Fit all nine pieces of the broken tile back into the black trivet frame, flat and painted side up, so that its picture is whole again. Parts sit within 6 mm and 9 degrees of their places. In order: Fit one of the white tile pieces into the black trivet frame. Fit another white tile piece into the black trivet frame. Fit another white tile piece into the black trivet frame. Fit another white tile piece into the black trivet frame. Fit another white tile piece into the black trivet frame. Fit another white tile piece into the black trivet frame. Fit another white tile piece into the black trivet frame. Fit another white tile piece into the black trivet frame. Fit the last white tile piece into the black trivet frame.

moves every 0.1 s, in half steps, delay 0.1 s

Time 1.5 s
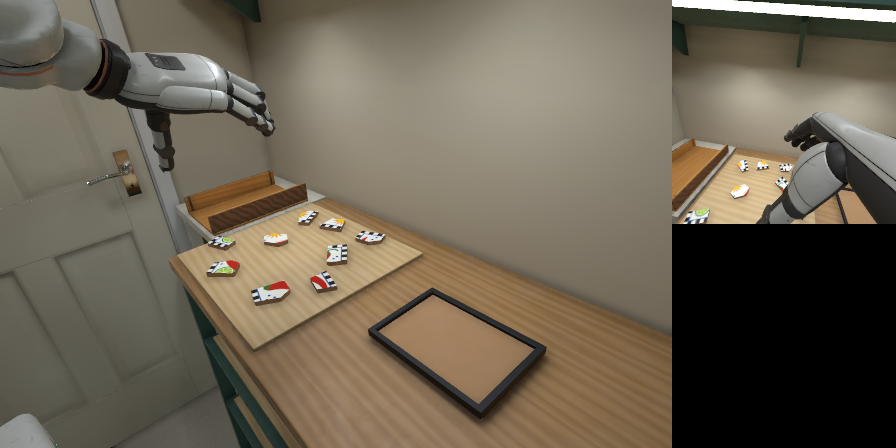C526 R446532405494582557585474547136t521485675i530648677m506649678r482650673l460647646e389474254

hold
Ri499500500m500497500
Ri497500500m500473498r500485502l500497502
Ri494500500m501438479r501441491l502469509
Ri493500499m502425446r502417458l509424494
Rm503448440r503433425l510416454
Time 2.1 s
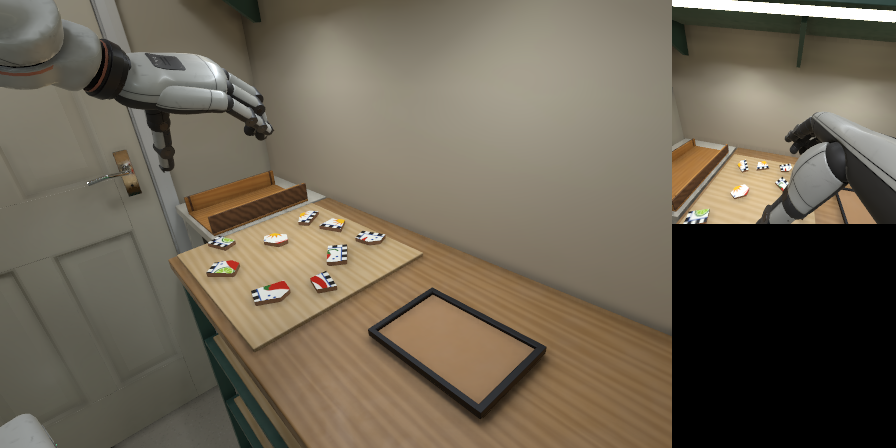C526 R446532405494582557585474547125t521485675i526648677m506614672r482623674l461636651e389474254

Rm502480460r502472437l506449436
Rr501496469l501488453
Rm500499491r501500493l500502480
Rr500500497l501500495
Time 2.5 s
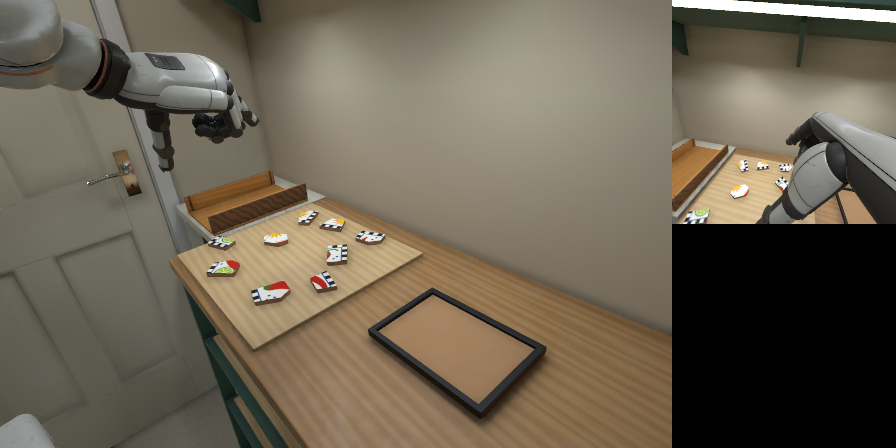C526 R446532405494582557585474547097t521484675i522643678m509562612r485557597l469554592e389474254

Rr500500498l501500497 B504504500
Rl501501498 B512513500
B523524500
R499502506 B532533500
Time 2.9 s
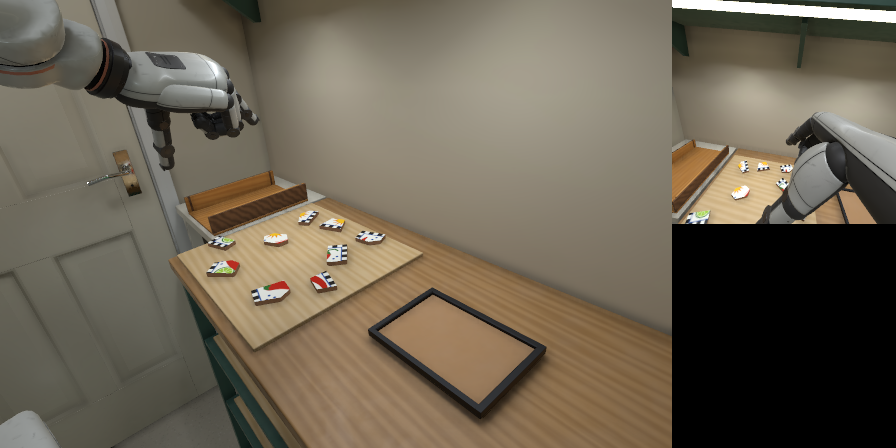C526 R446531407494582557585474547097t521484675i522643678m509562606r486557594l470555586e388474257

B535537500
B533535500
B525526500
B515515500
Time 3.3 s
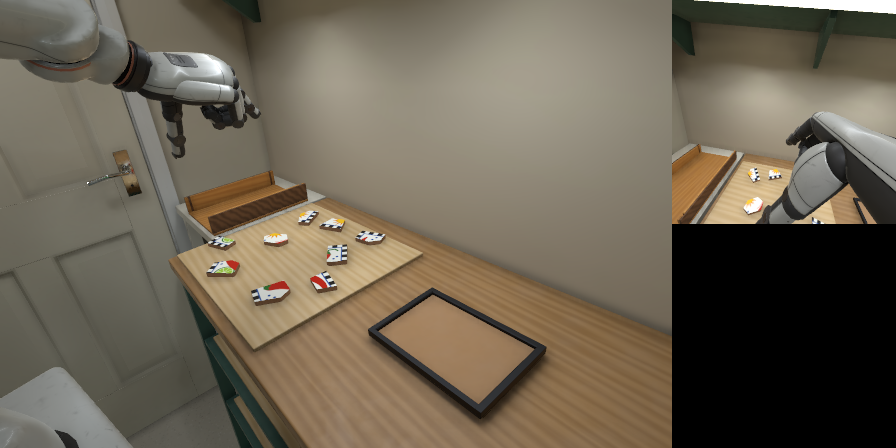C526 R442532429494582556585474547097t521484675i522643678m509562606r486557594l470555585e385474277

hold
hold
hold
hold
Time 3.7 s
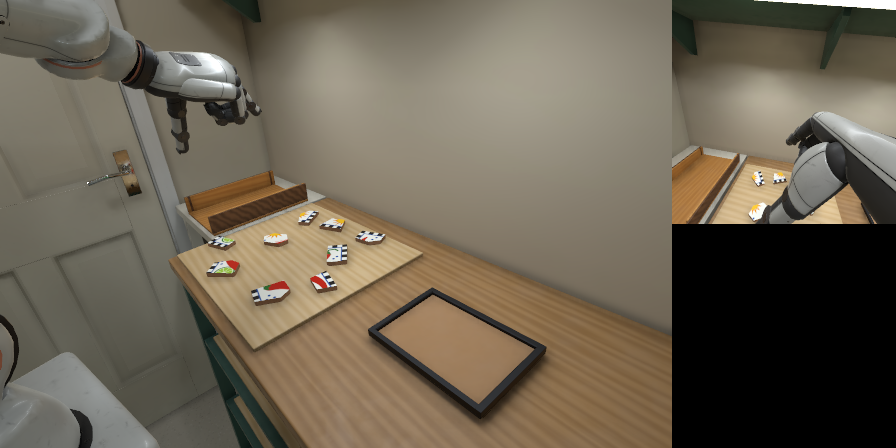C526 R442531433494582556585474547097t521484675i522643678m509562606r486557594l470555585e384474282

hold
hold
hold
R500512498t500503501i500499500
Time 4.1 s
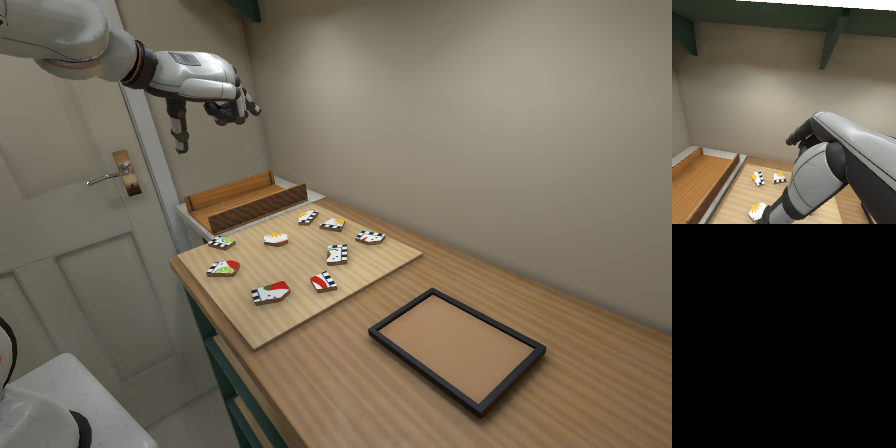C526 R442532433494582557585474547097t521484675i522643678m509562606r486557594l470555585e384474282

R500528498t500508501i500493500
R502552500t500511501i500492499
R502568500t500512500i500492499
R502576500t500512500i500491499
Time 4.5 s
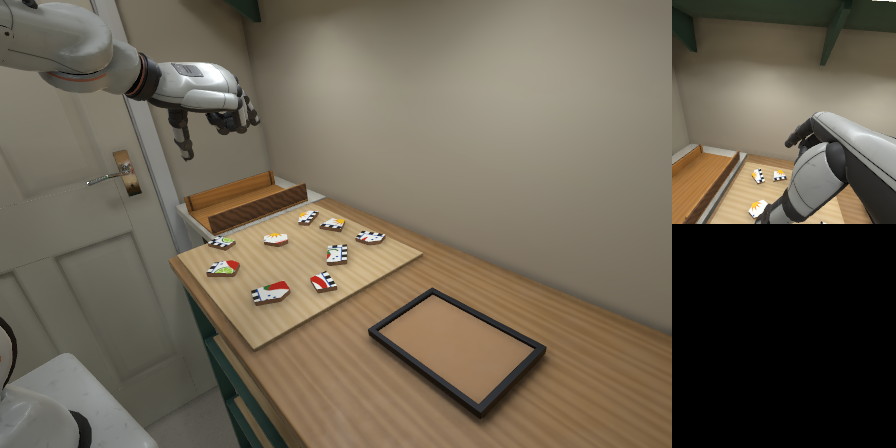C526 R442539434494582556585474547082t522495677i522634678m509562606r486557594l470555585e385473285

R500564500t500512500i500488500
R500550500t500513500i500487500
R502544500500502500500t500512500i500487498
R502546500t500511500i500487491
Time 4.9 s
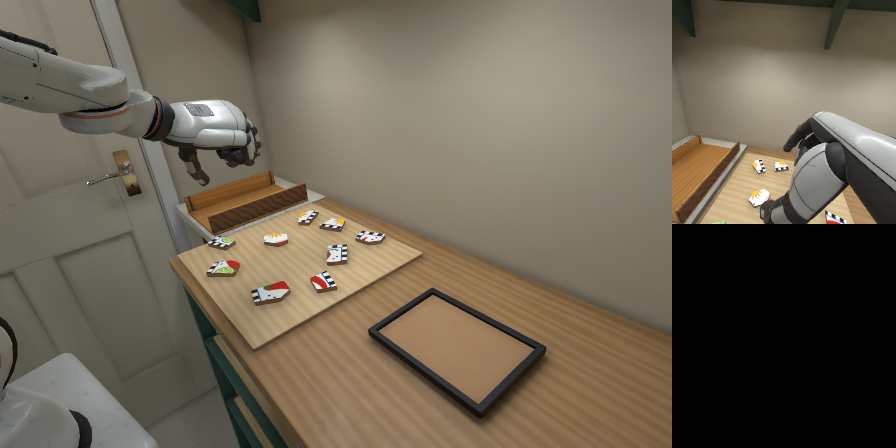C526 R442552434494582557584474547061t522509677i522621678m509562606r486557594l470555585e387472288

R502548502t500509497i500488484
R501554504498502502500t500509490i502490482
R503560506497504504500t501510482i501497491
R505564509497504504500t500505488i501499495
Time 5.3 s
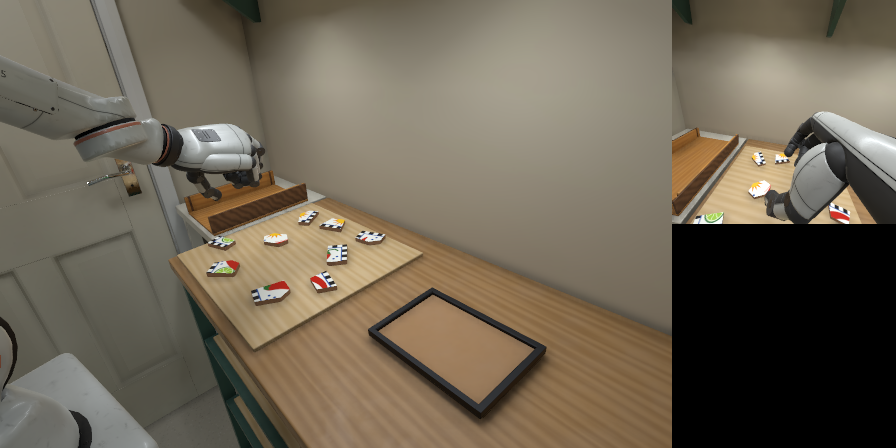C526 R442564435494583555585476546035t522525670i523601659m509562606r486557594l470555585e390469298

R505558509498504502500t500505489
R505552511496504501500t500503499i500498499m500500499l500500499
R506548513496506501500t500507499i500494499m500500496r500501497l500500497
R511548520494508501500t500501499i500499500m501500500r500501500l500500499
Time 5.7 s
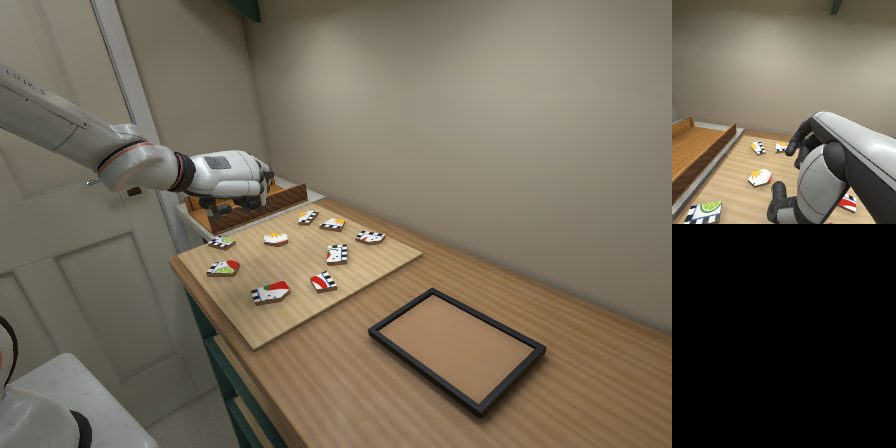C526 R443576436494584554587478544029t523531657i524601656m509562606r486557594l470555585e394468307

R519560539490516503500t501499496i500502500m500500501r500500501l500500501
R526566558486522502500t501498497
R529558567482526501500
R529540567482526501500
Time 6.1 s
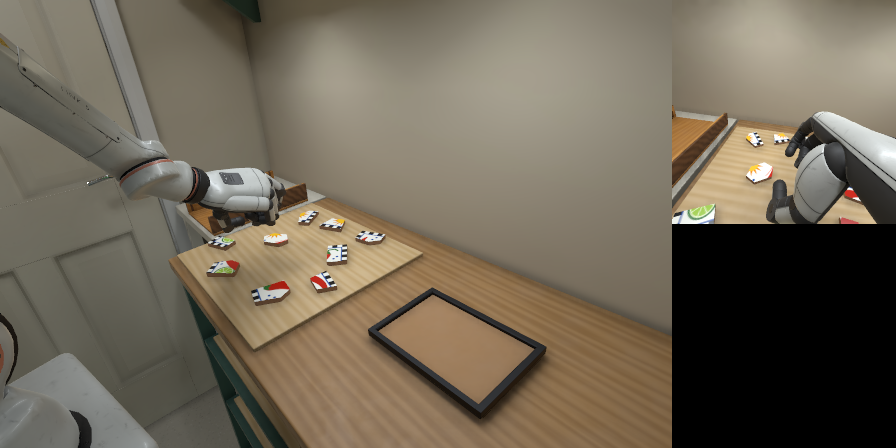C526 R448591446499589546592484534028t523532655i523601656m509562605r486557594l469555585e401470332

R526526562484524502500l501500500
R529518567482526501500
R534512577479528503500
R535512584477528503500
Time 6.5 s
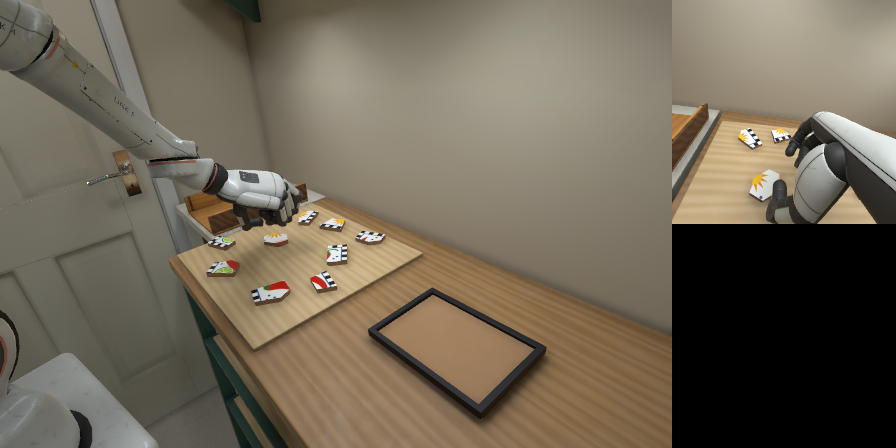C526 R454597460504594533598489518028t523532655i523601656m509562605r486557594l470555585e404477353

R534508575477526505500
R529504567479522505500
R528500560483520504500
R528500558483520504500
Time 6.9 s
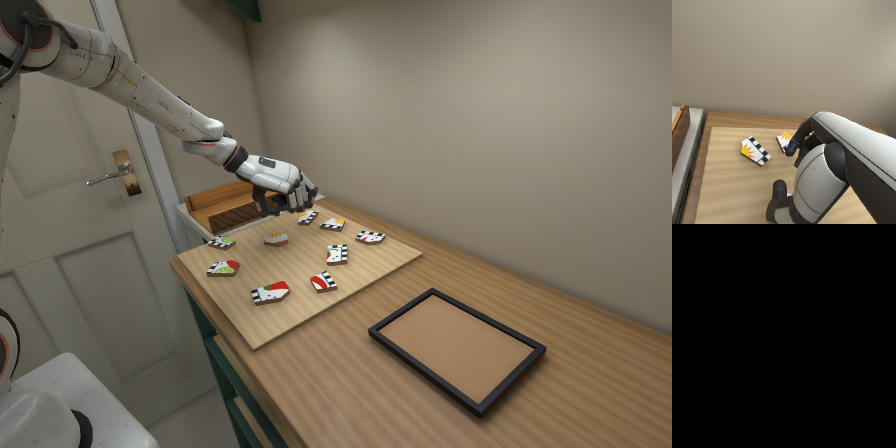C526 R461599474505598517600495502028t523532655i523601656m509562605r486557594l470555585e407488369

R527498554486518502500
R525498550488516502500
R521500541490514501500
R518502533494512501500
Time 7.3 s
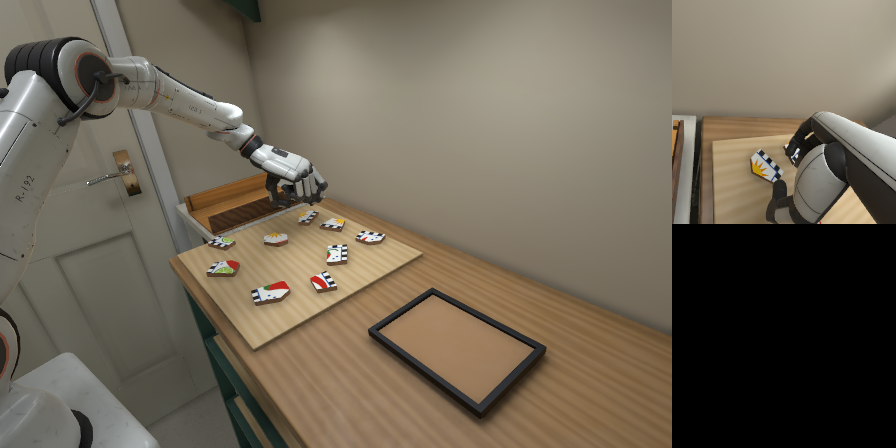C526 R466600485503600504599497488028t523532655i523601656m509562605r486557594l470555585e410505385

R511502522496508499500
R507498509
hold
R502496498
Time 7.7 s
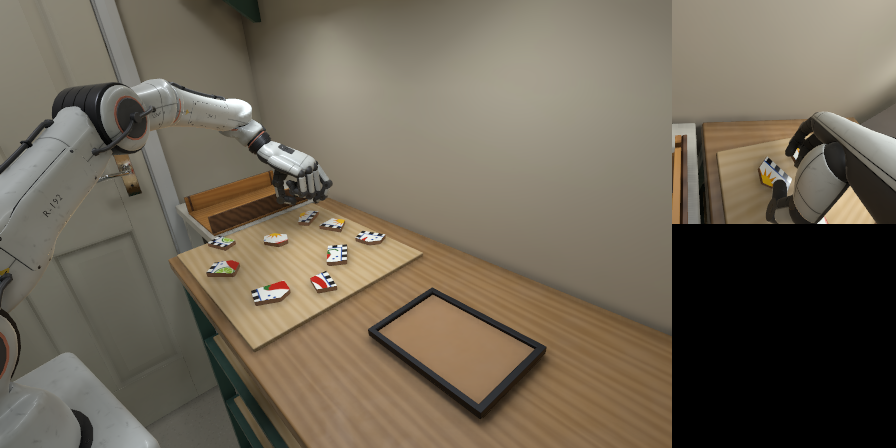C526 R468601491503600499598497482028t523532655i523601656m509562605r486557594l470555585e412518392

hold
hold
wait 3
R501496496
R501496494
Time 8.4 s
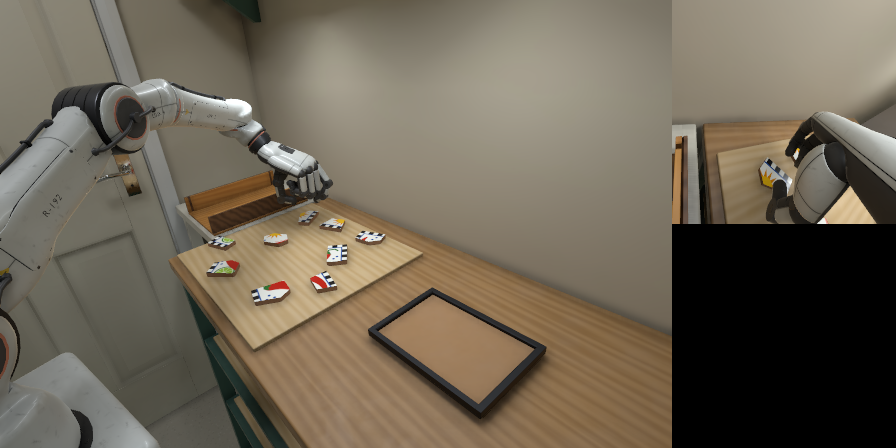C526 R468601491503600499598497483028t523532655i523601656m509562605r486557594l470555585e412517392

R501496494
hold
hold
R493508489
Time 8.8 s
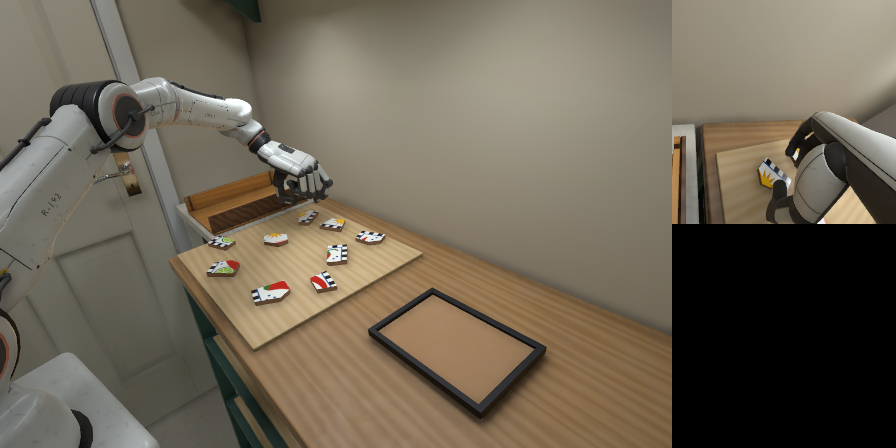C526 R468601490503600499598497483028t523532655i523601656m509562605r486557594l470555585e412517392

R489518480
R490526484
R497526494
R500528498
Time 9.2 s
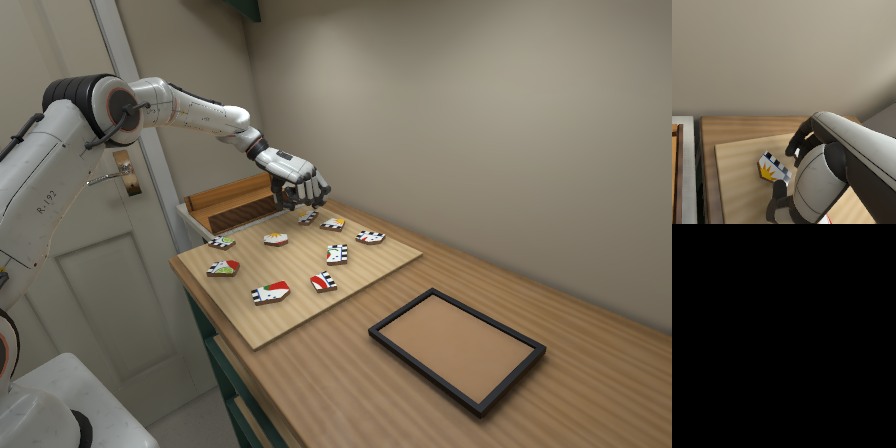C526 R467605488503600499598497482028t523532655i523601656m509562605r486557594l470555585e411514391

R500520498
hold
R501500496
hold
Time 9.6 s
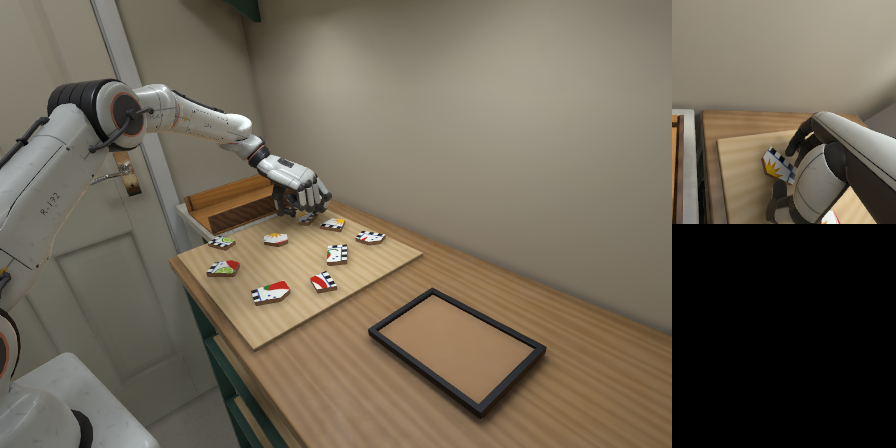C526 R467609488503600499598497483028t523532655i523601656m509562605r486557594l470555585e412516392

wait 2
R498502498502502502500
R498504498
R500504498
R500504498
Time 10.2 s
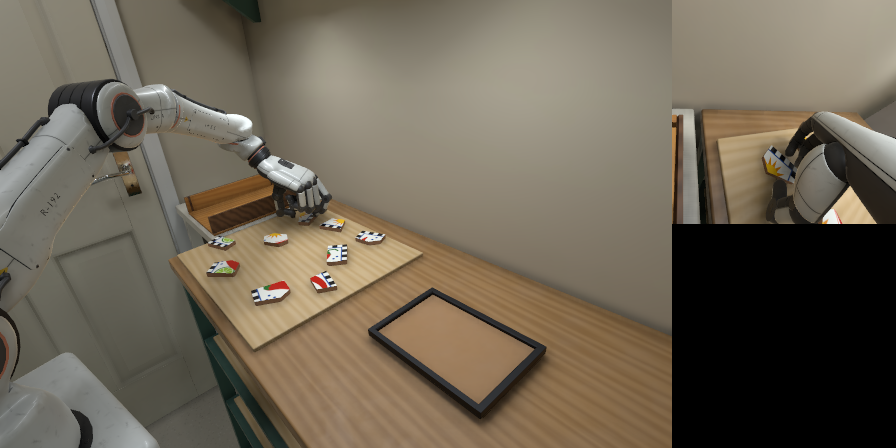C526 R466610488502600500598498482028t523532655i523601656m509562605r486557594l470555585e412516392

R500504498
R501504496
R501502496
R500502498
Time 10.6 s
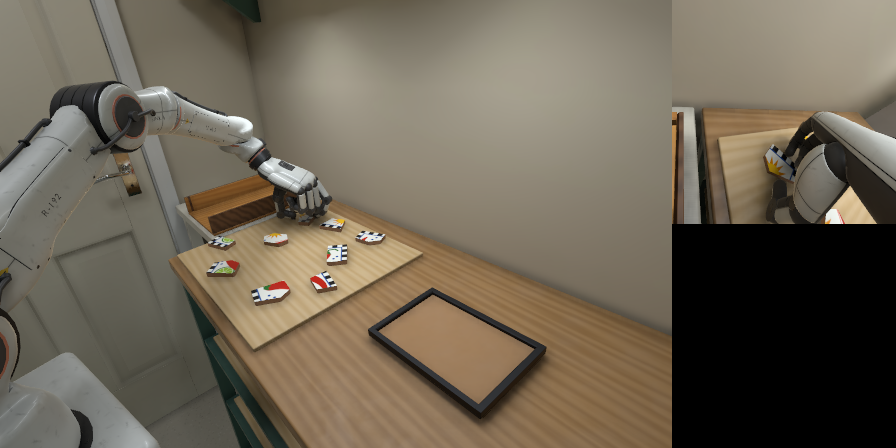C526 R466611488502600500598498482028t523532655i523601656m509562605r486557594l470555585e412517392

R500504498
R500504498
R500502498
R501502496
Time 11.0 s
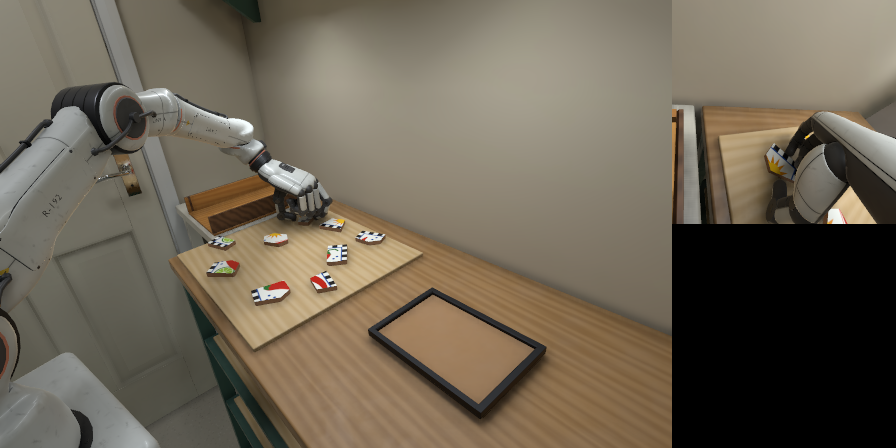C526 R466613488502600500598498482028t523532655i523601656m509562605r486557594l470555585e412517392

R501498496
hold
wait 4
R503490494500500498500
R505484493
